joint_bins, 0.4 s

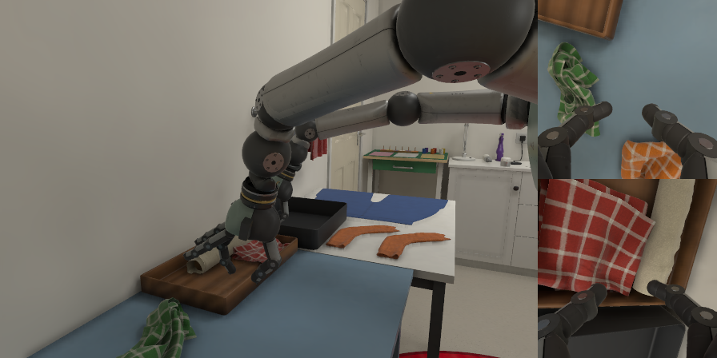R joints 91 14 -111 45 -50 14 111, 794 -129 101, 35 22 -91, 88 26 40, 41, tips 0 -30 145, 23 102 129, 0 28 147, -23 102 129. L joints 114 55 -123 99 -57 6 146, 606 317 156, 27 -14 -95, -95 -20 -24, 30, tips 0 24 145, 23 -102 129, 0 -23 146, -23 -101 130. Torso joints 707. Camera 283 869 448, 43 -88 -19, -90 -44 0

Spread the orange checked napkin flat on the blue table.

145 133 117 137 114 166 82 81 128 128 128 128 128 128 128 128 128 128 128 128 131 155 129 141 100 124 128 60 128 128 128 128 128 128 128 128 128 128 128 128 128
